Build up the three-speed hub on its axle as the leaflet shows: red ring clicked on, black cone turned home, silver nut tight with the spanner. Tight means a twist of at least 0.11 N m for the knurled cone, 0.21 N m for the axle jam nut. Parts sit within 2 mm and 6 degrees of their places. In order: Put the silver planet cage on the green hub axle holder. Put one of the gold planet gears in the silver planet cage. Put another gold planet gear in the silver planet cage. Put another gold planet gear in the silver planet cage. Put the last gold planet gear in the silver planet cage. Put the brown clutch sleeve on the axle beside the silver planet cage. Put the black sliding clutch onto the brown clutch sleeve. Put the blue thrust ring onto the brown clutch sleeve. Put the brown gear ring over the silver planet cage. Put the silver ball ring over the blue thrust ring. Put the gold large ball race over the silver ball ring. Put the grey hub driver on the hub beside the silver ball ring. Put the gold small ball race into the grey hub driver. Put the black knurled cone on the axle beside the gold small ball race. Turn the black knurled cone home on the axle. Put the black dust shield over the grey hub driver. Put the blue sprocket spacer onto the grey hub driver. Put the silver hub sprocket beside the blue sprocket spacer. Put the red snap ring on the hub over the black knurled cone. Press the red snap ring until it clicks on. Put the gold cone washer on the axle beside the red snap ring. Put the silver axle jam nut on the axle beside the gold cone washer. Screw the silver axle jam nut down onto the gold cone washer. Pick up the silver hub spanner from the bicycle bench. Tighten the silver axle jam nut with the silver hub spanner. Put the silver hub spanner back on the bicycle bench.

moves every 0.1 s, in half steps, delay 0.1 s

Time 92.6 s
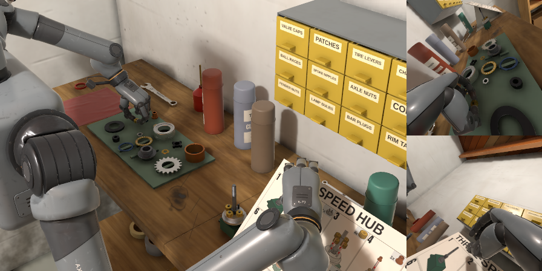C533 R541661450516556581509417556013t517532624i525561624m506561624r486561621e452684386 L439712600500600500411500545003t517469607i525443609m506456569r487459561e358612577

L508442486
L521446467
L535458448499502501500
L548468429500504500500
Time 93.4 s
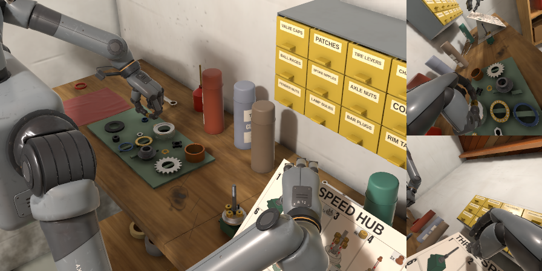C533 R541662450516556581509417556013t517532624i525561624m506561624r486561621e452684386 L454696577500600500412500547003t517469608i525443609m506456569r487459561e357604576

L559478409499502499500
L559478409499502499500
L559478409500504500500e554494508
L558480411e558494507
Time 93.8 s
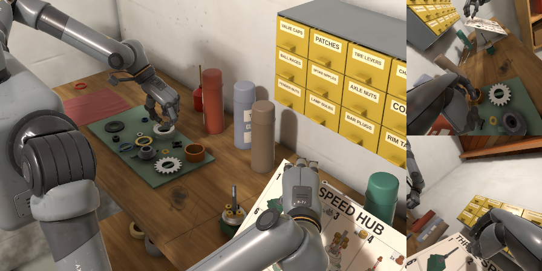C533 R541661450516556581509417556013t517532624i525561624m506561624r486561621e452685386 L467691556500600500413500549003t517469608i525443609m506456569r487459561e366603578

L558480411499502499500e564498504
L558480411499504499500
L558478411
L558478411499502499500
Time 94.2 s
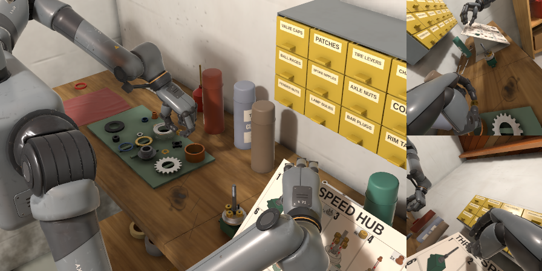C533 R541661450516556581509417556013t517532624i525561624m506561624r486561621e452684386 L479686536500600500414500552003t517469608i525443609m506456569r487459561e380602578

L558478411499504499500
L559478409e581504484
L561478411501502499500
L559478409501504499500
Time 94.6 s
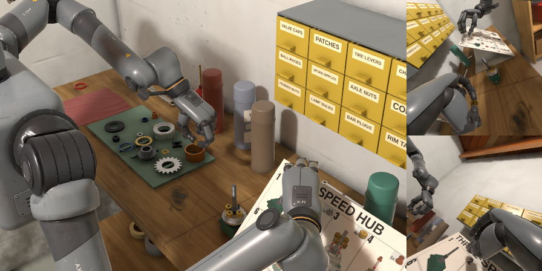C533 R541661450516556581509417556013t517532624i525561624m506561624r486561621e452684386 L492682516500600500415500553003t517469608i525443609m506456569r487459561e397604576

L556480412
L556484415499502499500t500497499e580506459
L554488418499502499500t500496499e576504455
L551492423499504499500i500503499m500500499e565504455
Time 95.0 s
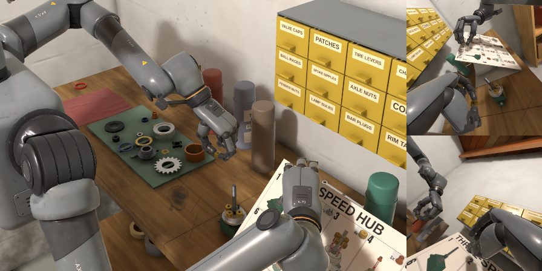C533 R541661450516556581509417556013t517532624i525561624m506561624r486561621e452684386 L504678497500600500417500555003t517469607i525443609m506456569r487459561e415605568

L545500432r500500499
L534512449
L521520467
L508536486
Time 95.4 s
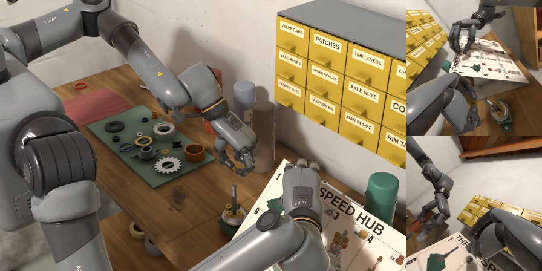C533 R541662450516556581509417555013t517532624i525561624m506561624r486561621e452685386 L513679483500600500417500556002t516468607i525443609m506456568r487459560e428607558

L500546497
L500552503
L500552500
L500552500
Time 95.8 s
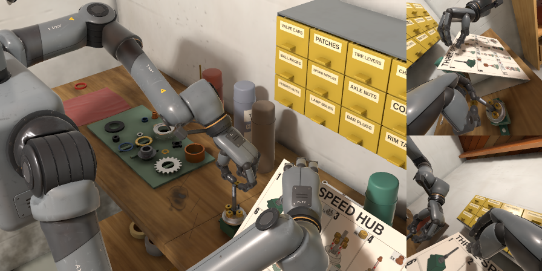C533 R541661450516556581509417556013t517532624i525561624m506561624r486561621e452685386 L513689482500600500417500556002t516468607i525443609m506456568r487459560e430614556

L500548500e503528494
L500540500e503520494
L499530501
L499516501
